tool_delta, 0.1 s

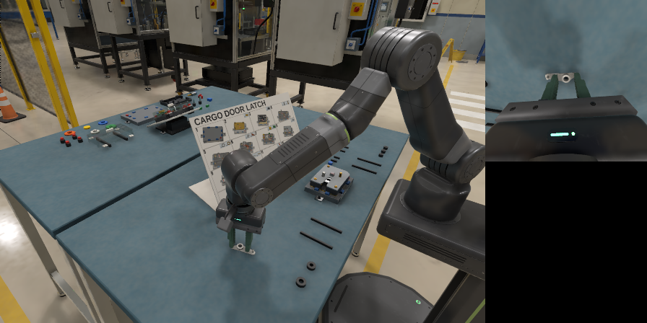R 5 537 482, 0 100 0, -96 0 29, 31. Base. Camera 553, 1 52 86, 100 -2 0

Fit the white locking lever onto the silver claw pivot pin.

R500500500500500500469 B500500500
